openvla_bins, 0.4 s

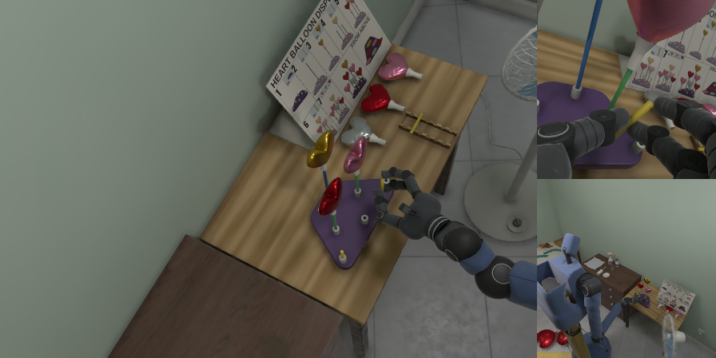R 280 32 1494, -51 -41 76, 55 -83 -8, 11, tips 0 -8 175, 15 38 178, -15 11 178. Base. Camera 1526, -16 -43 -89

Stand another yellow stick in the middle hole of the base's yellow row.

115 151 129 166 102 96 0 128 128 128 128 128 128 128 128 128 128 128 128
